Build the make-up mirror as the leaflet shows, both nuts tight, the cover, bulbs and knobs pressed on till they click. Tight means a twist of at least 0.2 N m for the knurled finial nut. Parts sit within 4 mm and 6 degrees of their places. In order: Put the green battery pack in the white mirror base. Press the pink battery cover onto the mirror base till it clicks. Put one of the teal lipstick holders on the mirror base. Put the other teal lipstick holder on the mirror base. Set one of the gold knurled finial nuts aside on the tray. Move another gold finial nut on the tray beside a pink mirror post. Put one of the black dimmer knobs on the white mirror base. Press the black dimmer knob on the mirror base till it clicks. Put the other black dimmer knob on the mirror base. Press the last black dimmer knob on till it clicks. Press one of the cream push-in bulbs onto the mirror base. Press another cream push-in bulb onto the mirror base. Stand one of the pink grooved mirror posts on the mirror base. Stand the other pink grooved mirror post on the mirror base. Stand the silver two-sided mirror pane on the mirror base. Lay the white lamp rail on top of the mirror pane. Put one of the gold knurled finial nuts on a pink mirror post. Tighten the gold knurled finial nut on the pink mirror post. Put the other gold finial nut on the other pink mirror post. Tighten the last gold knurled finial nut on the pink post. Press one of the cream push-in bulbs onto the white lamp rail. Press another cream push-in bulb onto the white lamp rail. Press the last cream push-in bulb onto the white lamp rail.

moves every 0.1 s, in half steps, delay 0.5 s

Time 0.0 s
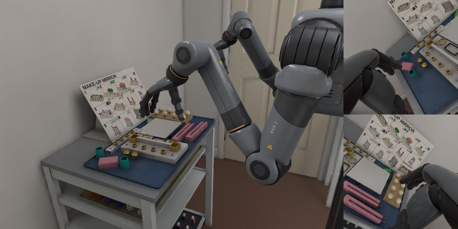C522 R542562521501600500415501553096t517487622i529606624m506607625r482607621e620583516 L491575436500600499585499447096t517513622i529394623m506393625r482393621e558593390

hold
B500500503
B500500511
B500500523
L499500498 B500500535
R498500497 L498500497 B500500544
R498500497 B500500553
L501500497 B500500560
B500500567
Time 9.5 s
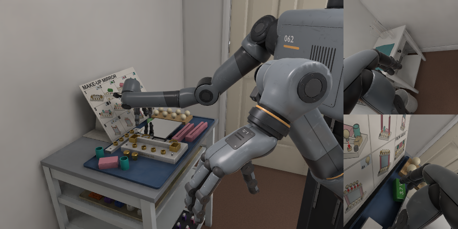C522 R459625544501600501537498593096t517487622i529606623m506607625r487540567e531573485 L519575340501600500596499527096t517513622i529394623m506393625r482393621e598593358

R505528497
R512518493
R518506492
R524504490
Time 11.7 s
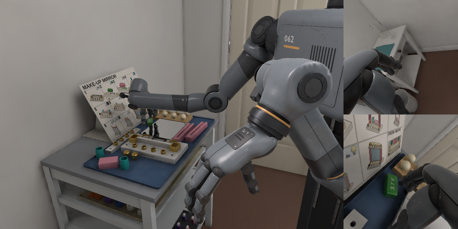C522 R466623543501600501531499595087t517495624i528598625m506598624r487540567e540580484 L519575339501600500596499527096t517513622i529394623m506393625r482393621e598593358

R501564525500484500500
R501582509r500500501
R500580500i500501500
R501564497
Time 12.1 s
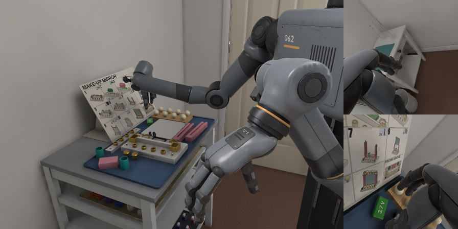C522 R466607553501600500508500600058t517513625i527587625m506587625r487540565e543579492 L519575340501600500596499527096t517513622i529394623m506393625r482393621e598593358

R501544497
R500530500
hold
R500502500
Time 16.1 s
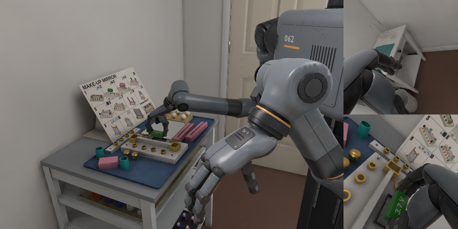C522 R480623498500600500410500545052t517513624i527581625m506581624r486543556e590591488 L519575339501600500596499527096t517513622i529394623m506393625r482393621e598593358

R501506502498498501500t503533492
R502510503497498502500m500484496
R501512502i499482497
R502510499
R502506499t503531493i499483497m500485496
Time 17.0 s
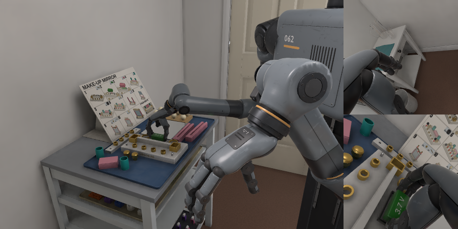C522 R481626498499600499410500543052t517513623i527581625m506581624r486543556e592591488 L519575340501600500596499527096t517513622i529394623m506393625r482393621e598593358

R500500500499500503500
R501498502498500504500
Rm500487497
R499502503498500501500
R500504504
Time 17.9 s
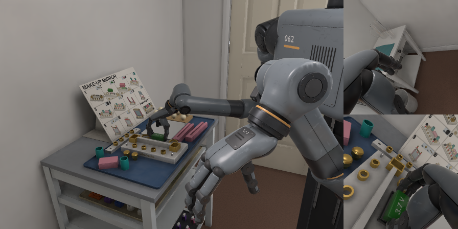C522 R481626498498600498410499543052t517513623i527581625m506581625r486543556e593591488 L519575339501600500596499527096t517513622i529394623m506393625r482393621e598593358

R502502496e505496513
R501502495e503496510
R500502496
R496502498
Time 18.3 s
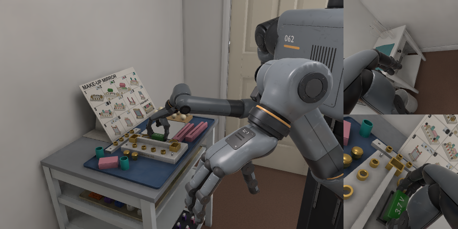C522 R481626499498600498410499543052t517513623i527581625m506581624r486543556e593591488 L519575339501600500596499527096t517513622i529394623m506393625r482393621e598593358

R495502499
R496502500
R497502502
R498502504
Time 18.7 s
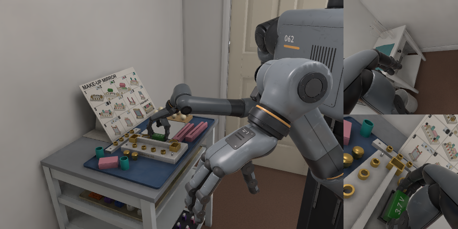C522 R481626498498600498410499543052t517513624i527581625m506581624r486543556e593590490 L519575340501600500596499527096t517513622i529394623m506393625r482393621e598593358

R498502504
R500500504
hold
R501500502
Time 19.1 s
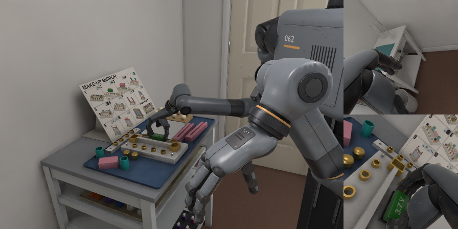C522 R481626498498600498410499543052t517512624i527581625m506581624r486543556e593591490 L519575339501600500596499527096t517513622i529394623m506393625r482393621e598593358

R502500499
R502500499
R502502499
hold
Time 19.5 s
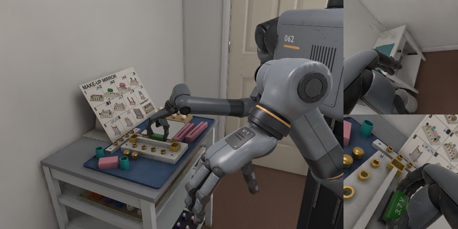C522 R480627499498600497410499543052t517512624i527581625m506581625r486543556e593590490 L519575339501600500596499527096t517513622i529394623m506393625r482393621e598593358

R500502500
hold
hold
hold
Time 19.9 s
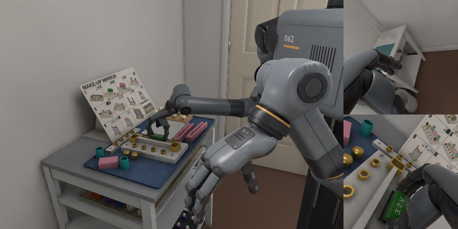C522 R481627498498600498410499543052t517512624i527581625m506581625r486543556e593590490 L519575339501600500596499527096t517513622i529394623m506393625r482393621e598593358

R500504500
R500510500
hold
Rt503531494i499485498m500487498
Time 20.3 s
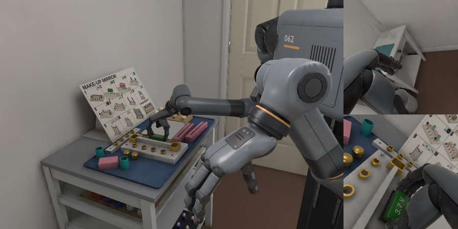C522 R481627498498600498410499543052t517512624i527581625m506581625r486543556e593590490 L519575339501600500596499527096t517513622i529394623m506393625r482393621e598593358

hold
hold
Rt501516498i499492499m500493499
R501502502t499500500i500499500m500499500
R501500502500500500500t500499500i500501500m500501500
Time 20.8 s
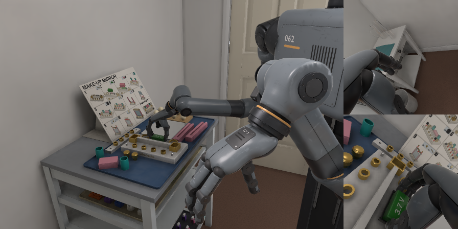C522 R481628498497600498410498543052t517512624i527581625m506581624r486543556e593590489 L519575339501600500596499527096t517513622i529394623m506393625r482393621e598593358

Rt500499500i500502500m500502500
Rt500499500i500502500m500502500
R500496500t500498500i500503500m500503500
R500486500t500494500i501506500m500506500r500499504
R496474498t500497500i500504500m500504500r500498506
R482468485500494500500t500493500i501508500m500508500r500498507
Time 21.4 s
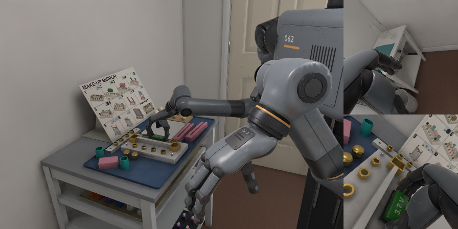C522 R481628499497600498410498543056t517509624i527582625m506582625r486543556e594591489 L519575340501600500596499527096t517513622i529394623m506393625r482393621e598593358

R463468473500486500500t500491500i501510500m500510500r500499505
R442484457501478497500i501508500m500508500r500500504
R425500444501474497500
R417506438502472499500r500500502
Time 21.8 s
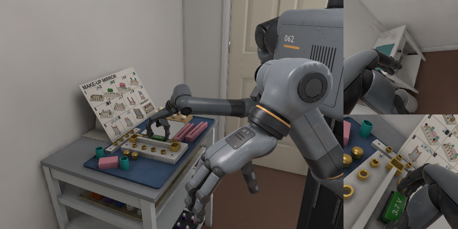C522 R481626499497600498410498543064t517506624i527587625m506587625r487542559e593590490 L519575340501600500596499527096t517513622i529394623m506393625r482393621e598593358

R414506437502470499500
R416506436500470500500
R417506438500470500500
R418506439502470499500
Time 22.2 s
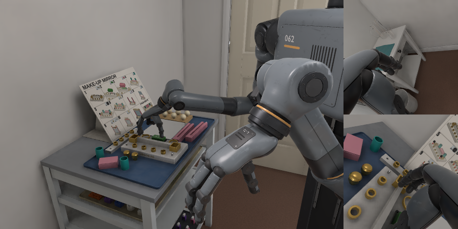C522 R471621491498600498405499532083t517497624i528597625m506596625r487540565e585591491 L519575340501600500596499527096t517513622i529394623m506393625r482393621e598593358

R420508440500472500500
R432508447501476502500
R445508458501480502500
R466514474500488500500
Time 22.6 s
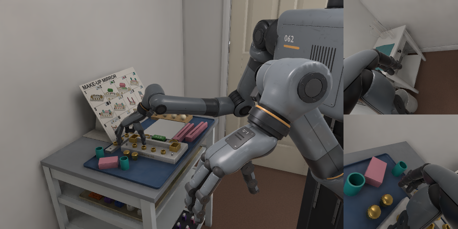C522 R452623477500600499400500509084t517496624i528597625m506597625r487540567e566589491 L519575339501600500596499527096t517513622i529394623m506393625r482393621e598593358

R486520488500494500500
R497514495
hold
hold
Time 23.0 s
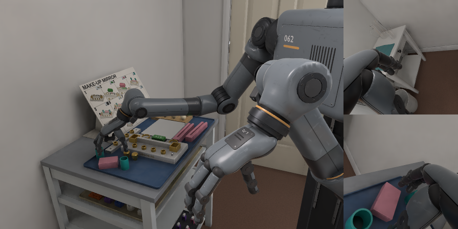C522 R434625465501600501401501488084t517496624i528597625m506597625r487540567e545583486 L519575339501600500596499527096t517513622i529394623m506393625r482393621e598593358

R500514500
R500526500t500502500i500498500m500497500
R502530499t500508500i499493500m500492500
R500526500t500511500i499489500m500488500
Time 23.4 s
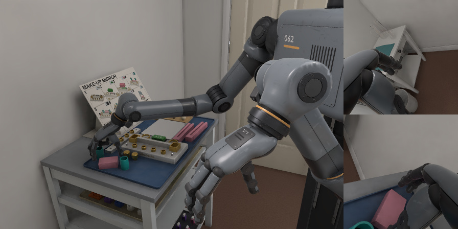C522 R433627463501600501401501485084t517496624i528597625m506597625r487540567e543582485 L519575340501600500596499527096t517513622i529394623m506393625r482393621e598593358

R500516500t500510500i499490500m500495500
R500504500499500503500t500499500i500501500m500501500
R503504501t500515500i500496500m500493499r500500499
Rt502532497i499487500m500484498r500500497
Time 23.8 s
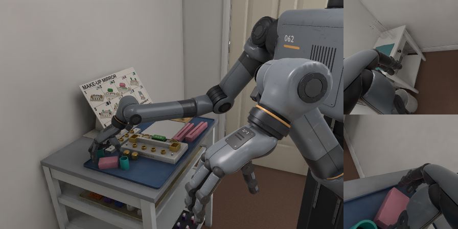C522 R433631463501600501401501485081t517498624i528596625m506595625r487540567e543582484 L519575339501600500596499527096t517513622i529394623m506393625r482393621e598593358

Rt503545492i498478499m500477496
Rt503543492r500500497
R500500500t503544490i498477498m500476495r500500497
R500490500t504544490r500500497
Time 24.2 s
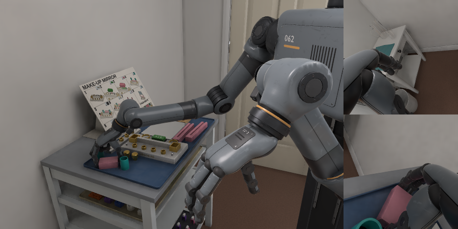C522 R433634463500600500401500485070t517503624i527590625m506590625r487540567e544582484 L519575339501600500596499527096t517513622i529394623m506393625r482393621e598593358

R500474500r500500497
R501454502500502500500
R506440506t504541492i498479499m500478496r500501497
R525432518500508500500t504536494i499482499m500481497
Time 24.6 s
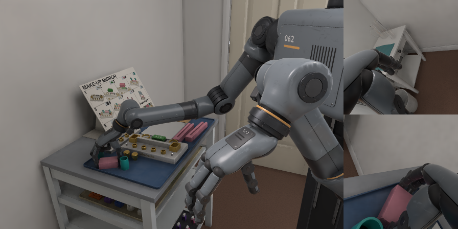C522 R433634463500600500401500485066t517506624i527588625m506588624r487540563e544583484 L519575339501600500596499527096t517513622i529394623m506393625r482393621e598593358

R544434532500516500500t503531496i499485499m500483497r500501498
R562456547500522500500t503528497i499486499m500485498r500501498
R575482556499526498500t503525498i499487500
R581498559499530498500t503524498i499488500m500486498r500501499
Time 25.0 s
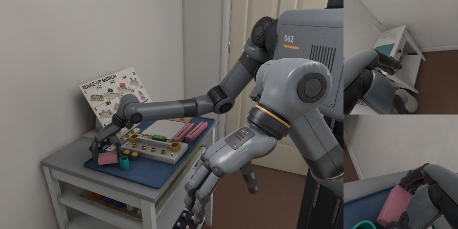C522 R433627463500600500401500486066t516506624i527588625m506588624r487540560e544582485 L519575340501600500596499527096t517513622i529394623m506393625r482393621e598593358

R582506561501530497500t502527497i499487500m500485498e580518518
R582508561501530497500t503539493i498481499m500480496e582514517
R582508561500530500500t503543491i498478498m500477495
R582508561500530500500t503545490i498477498m500476495
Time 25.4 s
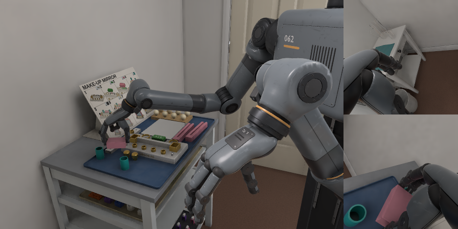C522 R444615471499600500400499499066t517506624i527589625m506588624r487542557e552585489 L519575339501600500596499527096t517513622i529394623m506393625r482393621e598593358

R578506558500528500500t503544490
R568508548501524497500t504542491i498478498m500477495
R553510538501520497500t504538493i498480498m500479496
R532516523t503533495i499483499m500482497
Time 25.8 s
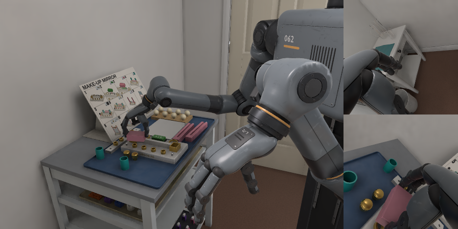C522 R464616486499600500403499525066t517506624i527588625m506588624r486543556e574590493 L519575340501600500596499527096t517513622i529394623m506393625r482393621e598593358

R513520511500504500500t503528497i499486500m500484498
R505514504t503524498i499488500m500486498
Rt502522499i499489500m500488499
Rt501521499
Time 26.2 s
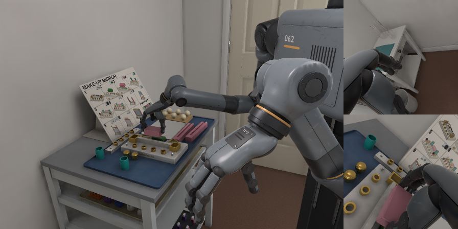C522 R478617496499600500409500541066t517506624i527588625m506588624r486543556e586590493 L519575340501600500596499527096t517513622i529394623m506393625r482393621e598593358

Rt502530497i499485500m500484498
R500502500t503543491i498479498m500478495
R497508499502498499500t503546490i498477498m500477495
R497514499502496496500t504546490
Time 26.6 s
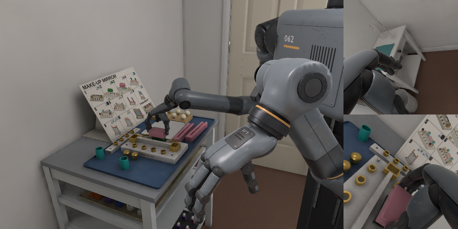C522 R481620498499600500410500544066t518505624i527589625m506588624r486543556e591590492 L519575340501600500596499527096t517513622i529394623m506393625r482393621e598593358

R498518501t504545490i498478498
R500518500t504543491i498479498m500478495
R502518499t504538493i499481498m500480496
R500514500t503534495i499483499m500482497
R500508500t503529497i499486500m500485498
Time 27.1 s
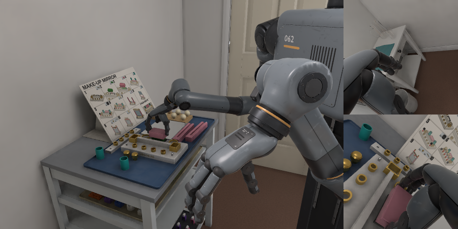C522 R481622498500600501410500543066t517505624i527588625m506588624r486543556e591590492 L519575339501600500596499527096t517513622i529394623m506393625r482393621e598593358

Rt502527498i499488500m500487498
Rt502525498i499489500
hold
Rt503536495i499483499m500482497
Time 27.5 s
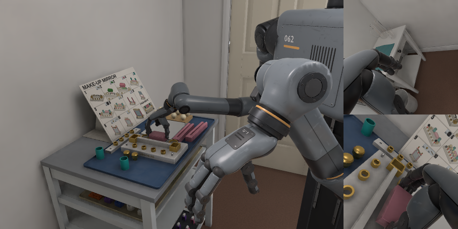C522 R480625498501600501409500542066t517505624i527588625m506587624r486543556e591590492 L519575339501600500596499527096t517513622i529394623m506393625r482393621e598593358

R500502500498500501500t504541493i499481499m500480497
R500500500t504542492i499480498m500479496
R498500501
R498502504500502500500t504540493m500480496
Rt503539493i499482499
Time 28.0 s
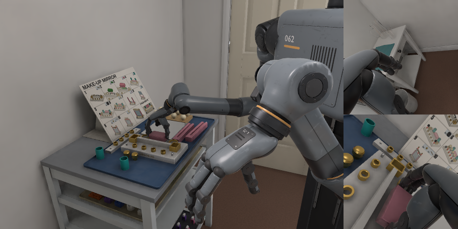C522 R480625498500600501409500542066t517505623i527588625m506587624r486543556e591590491 L519575339501600500596499527096t517513622i529394623m506393625r482393621e598593358

R503500501t503535495i499484499m500483497
Rt503532496i499486499m500484497
R504500500t502529497i499487500m500485498
R503500498t502528497m500486498
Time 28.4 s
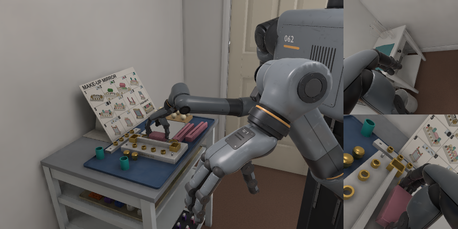C522 R480626498500600500409500542066t517505624i527588625m506587625r486543556e591590491 L519575340501600500596499527096t517513622i529394623m506393625r482393621e598593358

R502500496t502527498i499488500
R500500496i499487500
R500500496t502529497i499485500m500484498
R498500497t503537494i499481499m500480496
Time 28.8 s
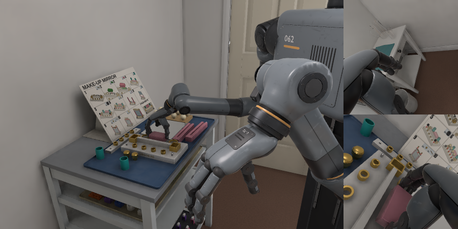C522 R480626498500600500410500543066t517505624i527588625m506587625r486543556e591590491 L519575339501600500596499527096t517513622i529394623m506393625r482393621e598593358

R496498498t503543491i498478498m500477495
Rt504545490i498478498
R496498500
R497500502t504543491
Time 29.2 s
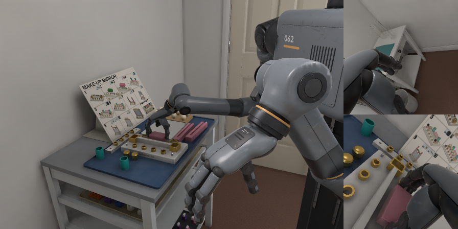C522 R481626498500600501410500543066t517505624i527588625m506588625r486543556e592590491 L519575340501600500596499527096t517513622i529394623m506393625r482393621e598593358

R498500504t504540493i499480499m500479496
R499500505t504536495i499483499m500481497
R500500504t503532496i499485499m500483497
Rt503530496i499486499m500485497
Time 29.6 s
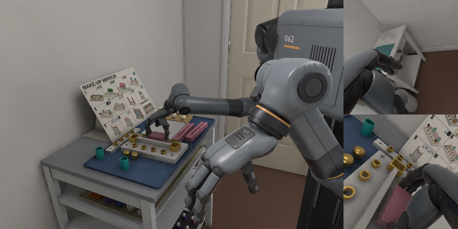C522 R480626498500600500410500543066t517506624i527588625m506588625r486543556e591590491 L519575340501600500596499527096t517513622i529394623m506393625r482393621e598593358

R501500502t502529497i499487500m500486498
R502500499t502533496i499485500m500484498
Rt502535495i499484499m500483497
R502502499t503537495i499482499m500481497
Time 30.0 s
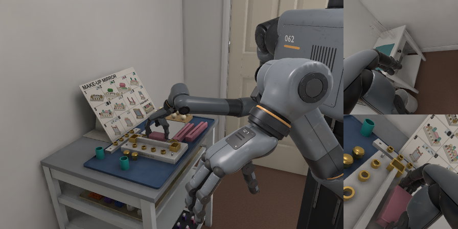C522 R480626498500600500410500543066t517505624i527588625m506587625r486543556e591590491 L519575339501600500596499527096t517513622i529394623m506393625r482393621e598593358

R500504500t503539493i499481498m500480496
Ri499482499
Rt503538494i499482499
Rt503536494i499483499m500482496
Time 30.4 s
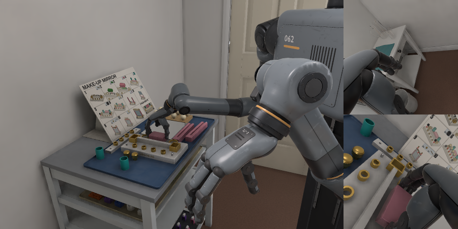C522 R480626498500600500410500543066t518505624i527588625m506588625r486543556e591590491 L519575339501600500596499527096t517513622i529394623m506393625r482393621e598593358

Rt503534495i499484499m500483497
Rt503531496i499485499m500484497
R502508499t502530497i499486500
R502518499t502529497m500485498
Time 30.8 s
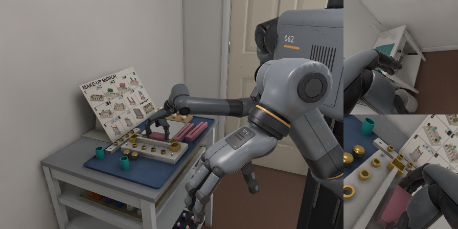C522 R480626498500600500410500543066t517505624i527588625m506587625r486543556e591590491 L519575339501600500596499527096t517513622i529394623m506393625r482393621e598593358

R500522500t502532496m500484497
R500530500t503536495i499484499m500483497
R500530500t503538494i499483499m500482497
Rt502537494i499482499m500481497
R501516502m500482497
